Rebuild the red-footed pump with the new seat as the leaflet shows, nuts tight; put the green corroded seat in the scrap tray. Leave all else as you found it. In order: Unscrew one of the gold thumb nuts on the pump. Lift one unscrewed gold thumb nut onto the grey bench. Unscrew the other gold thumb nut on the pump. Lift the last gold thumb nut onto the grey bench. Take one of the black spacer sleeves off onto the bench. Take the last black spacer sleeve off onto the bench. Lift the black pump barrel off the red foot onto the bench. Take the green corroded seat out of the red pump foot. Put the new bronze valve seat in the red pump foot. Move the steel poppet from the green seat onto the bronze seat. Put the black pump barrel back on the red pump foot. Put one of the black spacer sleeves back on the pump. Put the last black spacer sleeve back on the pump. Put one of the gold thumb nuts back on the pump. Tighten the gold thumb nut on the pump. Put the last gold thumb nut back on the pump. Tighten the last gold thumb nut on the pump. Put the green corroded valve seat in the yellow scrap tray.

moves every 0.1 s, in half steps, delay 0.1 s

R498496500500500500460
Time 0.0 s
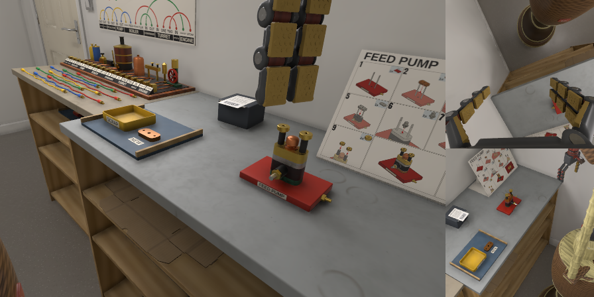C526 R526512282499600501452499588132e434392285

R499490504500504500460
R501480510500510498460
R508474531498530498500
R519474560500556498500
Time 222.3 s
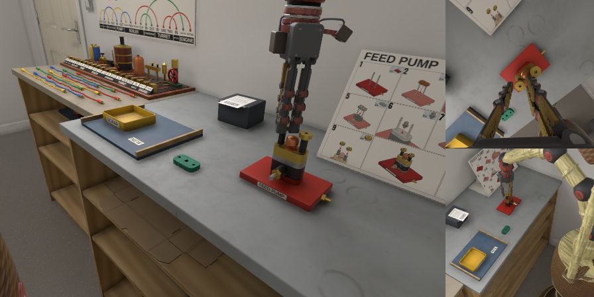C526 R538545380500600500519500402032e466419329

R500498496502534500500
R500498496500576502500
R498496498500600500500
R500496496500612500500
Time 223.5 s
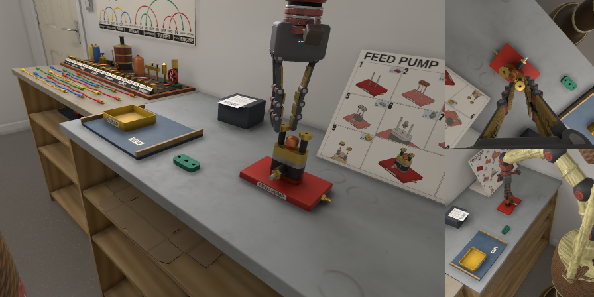C526 R538545380499600500400499506022e466419329

R498496498500614500500
R498496498500614500500
R498496498500614500500
R498496498500614500500
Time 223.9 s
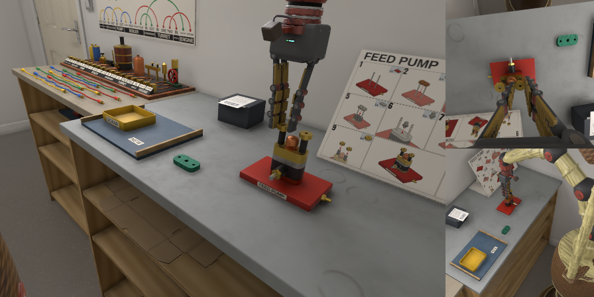C526 R538545380499600500437499578022e466419329

R498496498500616500500
R498496498500616498500
R498496500500614498500
R500496500500614500500
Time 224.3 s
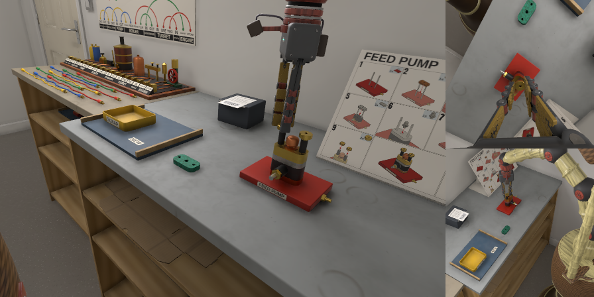C526 R538545380499600500516500599022e466419329

R500496500502614500500
R500496498502614500500
R500496498502614500500
R500496498500614500500
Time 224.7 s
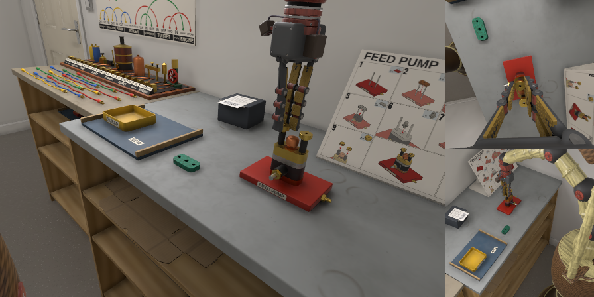C526 R538545380499600500584501555022e466419329

R500496498500614500500
R500496498500614498500
R500496498500610498510
R500496498500590498500
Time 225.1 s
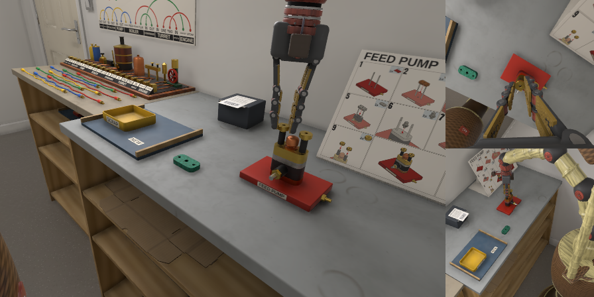C526 R538545380499600500597501475022e466419329

R500496498500564500500
R500496498500534500500
R500498496
R500498496500502498500
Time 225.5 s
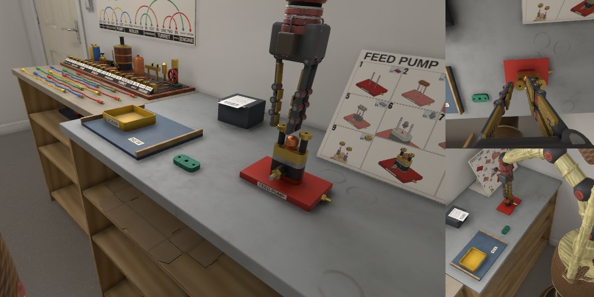C526 R538545380498600500573501432033e466419329

hold
hold
hold
R498496496502478500500
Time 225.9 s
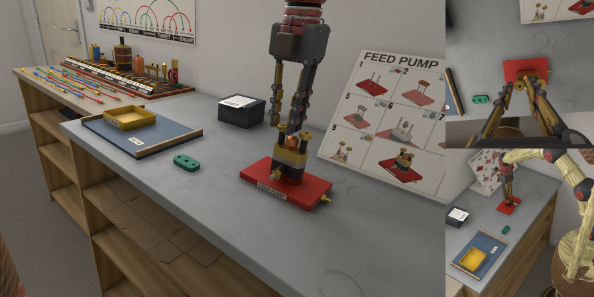C526 R538546380499600500572500431032e466419329

R498496496502450500500
R500496496500420500500
R500496498500400500500
R500496498500390500500
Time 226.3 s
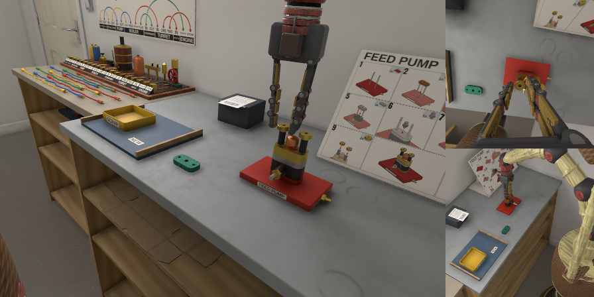C526 R538545380499600500591501459032e466419328

R500496498500386500500
R498496496500386500500
R498498496500386500500
R500498496500386500500
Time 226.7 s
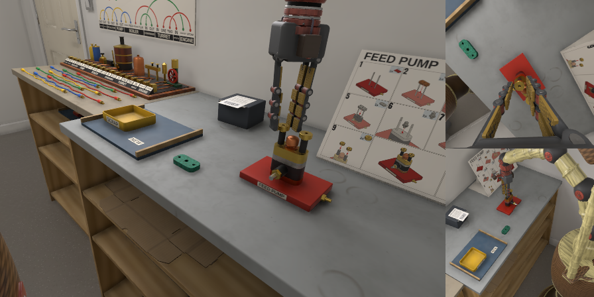C526 R538545380499600500592501538032e466419328

R500496498500386500500
R500496498500386500500
R500496498500386500500
R500496496500386500500
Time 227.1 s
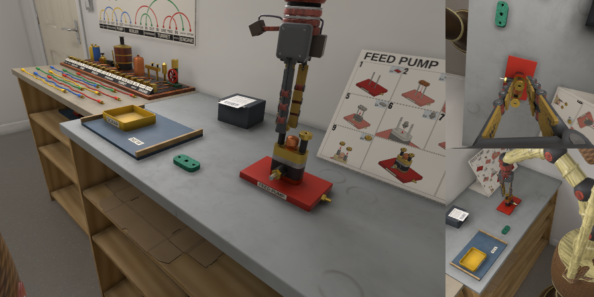C526 R538545380499600500534500594032e466419328

R498496496500386500500
R498496496500386500500
R500496498500386500500
R500498498500386500500
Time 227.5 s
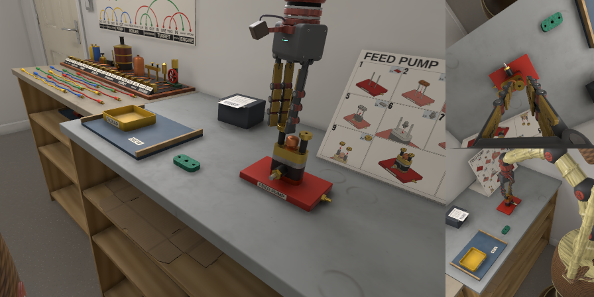C526 R538545380499600500453499588032e466419328

R500498496500386500500
R498496496500386500500
R500496496500386500500
R500496498500386500500
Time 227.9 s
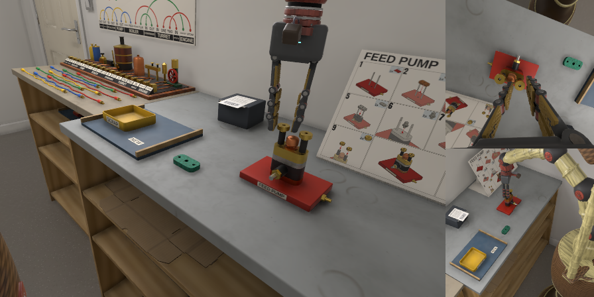C526 R538545380499600500403499524032e466419328

R500496498500386500500
R498496498500386500500
R498498496500386500500
R498496496500386500500
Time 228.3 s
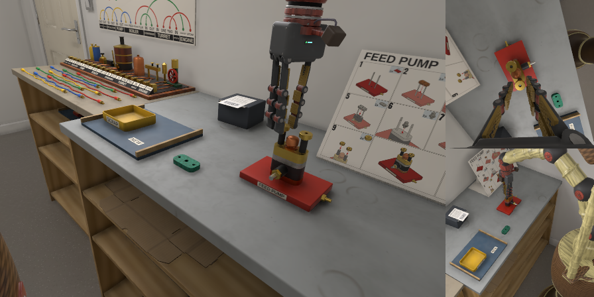C526 R538545380499600500417499444032e466419329

R500496496502386500500
R500496498502386500500
R500498496500392500480
R498496498500412500500
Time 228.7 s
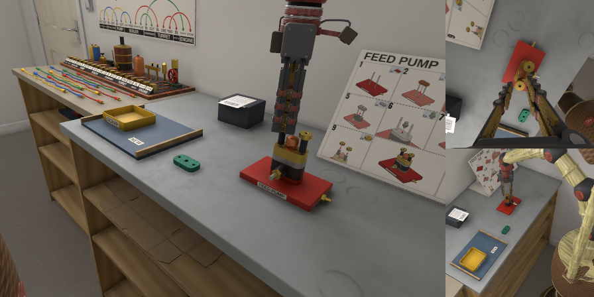C526 R538545380499600500485500401032e466419328

R498496498500440500500
R500496498500486500500
R500496496500534500500
R500496496502576500500
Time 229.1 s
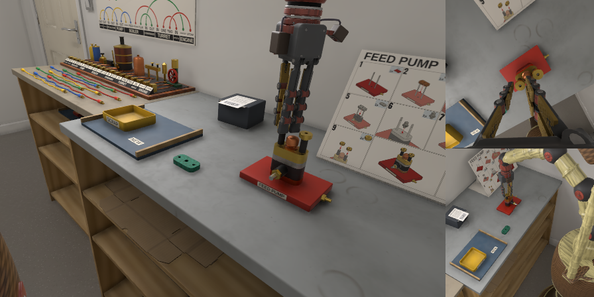C526 R538545380499600500528500404027e466419329

R500498496502600500500
R498498496500612500500
R498496496500614500500
R498496496500614500500
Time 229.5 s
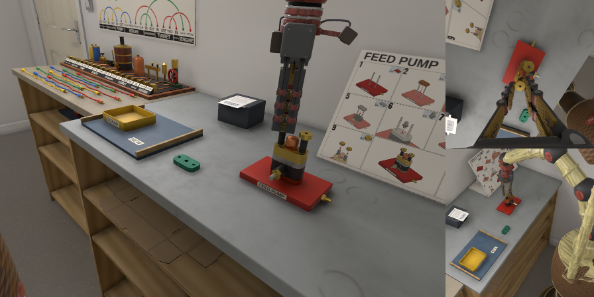C526 R538545380499600500463500407023e466419328

R498496496500614500500
R498496496500614500500
R498496496500614500500
R498496498500614500500
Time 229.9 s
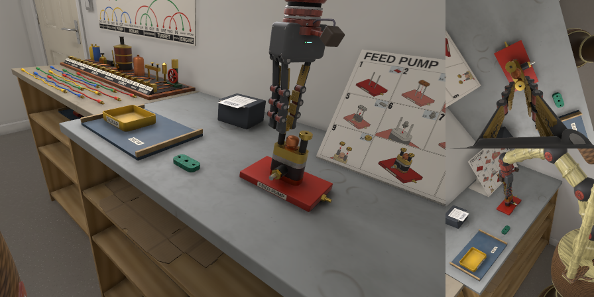C526 R538546380500600500406500465022e466419328

R498496498500614500500
R498496498500614500500
R498496498500614500500
R498496498502614500500
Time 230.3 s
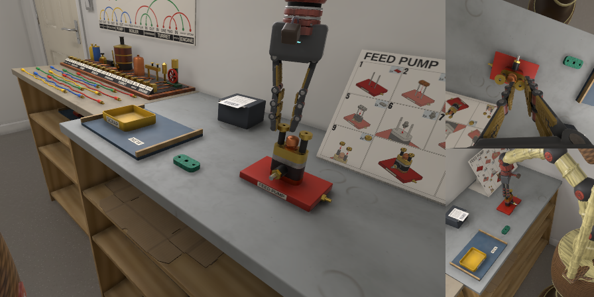C526 R538546380499600500411500546022e466419329

R498496498502614500500
R498496498500614500500
R498496500500614500500
R498496500502614500500
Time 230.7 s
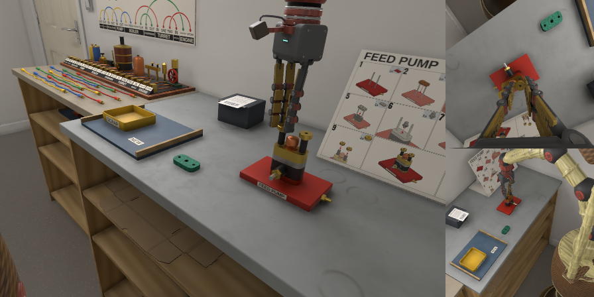C526 R538546380499600500474500597022e466419328

R498496500502614500500
R500496500500614500500
R500496500500614500500
R500496500502614500500
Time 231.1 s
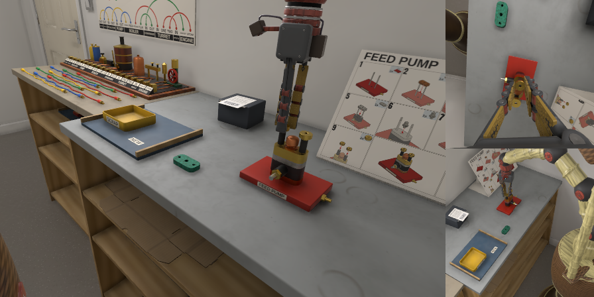C526 R538546380499600500554501584022e466419329

R500496498502616500500
R500496498500616498500
R500496498500614498500
R500496498500614498500
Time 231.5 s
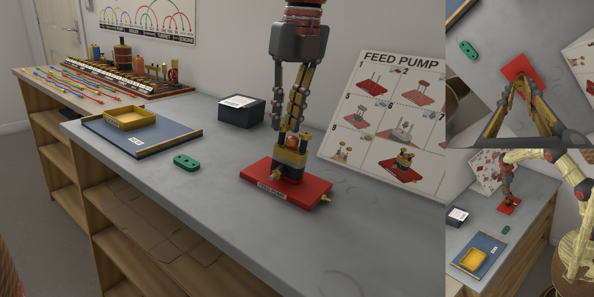C526 R538546380499600500599501516022e466419329

R500496498502610500510
R500496498502590498500
R500496498500564498500
R500496498500534500500
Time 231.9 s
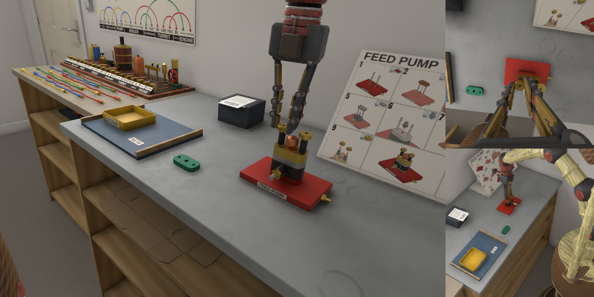C526 R538546380499600500582501443022e466419328

R500498496500512500500
hold
R498496496
hold
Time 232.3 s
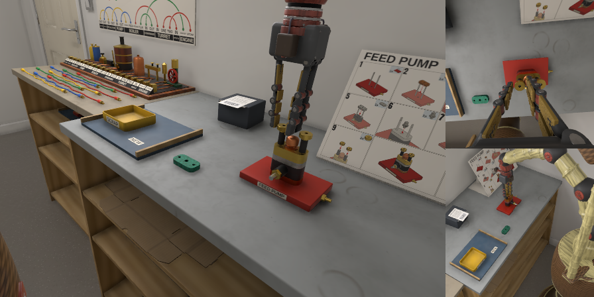C526 R538546380499600500572501431032e466419329

hold
hold
R500498498500478500500
R500498496500452500500
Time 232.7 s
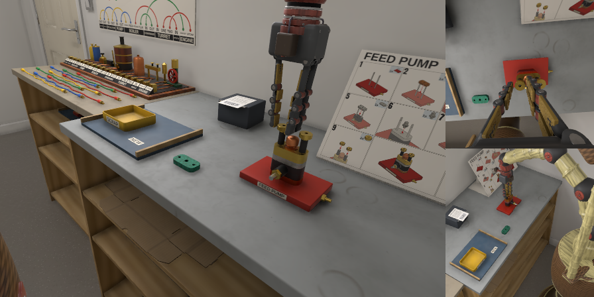C526 R538546380499600500574501432032e466419329

R500496496500424500500
R498496496500406500500
R498496498500396500500
R500496498500394500500
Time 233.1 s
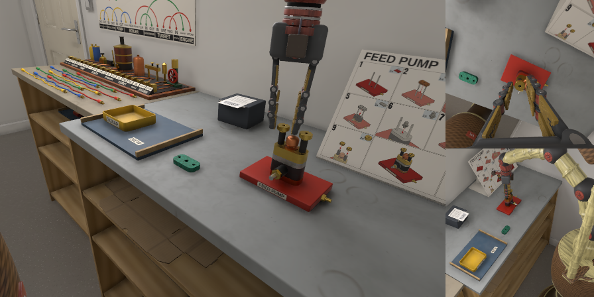C526 R538546380499600500599501484032e466419329

R500496498500394500500
R500496496500396500500
R498498496500396502500
R500496496500394502500
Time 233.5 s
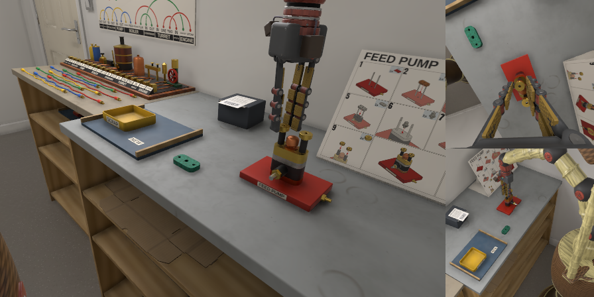C526 R538546380500600500582501557032e466419329

R500496496500394500500
R500496496502394500500
R498498498500394500500
R500496498500394500500
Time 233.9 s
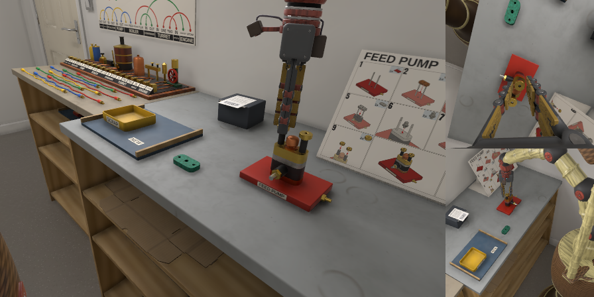C526 R538546380499600500518500598032e466419328

R500496498500394500500
R500496496500396500500
R498498496500396500500
R498496496500394500500
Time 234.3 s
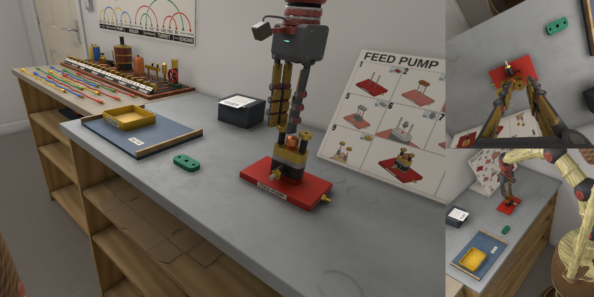C526 R538546380499600500445500583032e466419329

R500496498500394500500
R500496498500394500500
R500498498500394500500
R500496496500394500500
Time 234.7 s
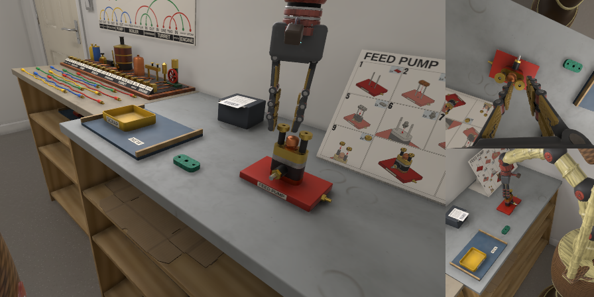C526 R538546380499600500402499520032e466419329

R500496496500394500500
R498496496500394500500
R498498498500396500500
R498496498500396500500
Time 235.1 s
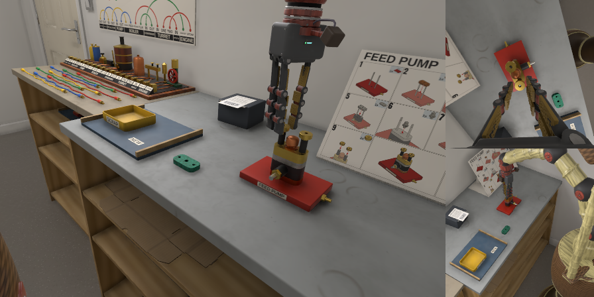C526 R538546380499600500416499446032e466419329

R500496498500394500500
R500496496500398500480
R500498496500416500500
R500496496502442500500
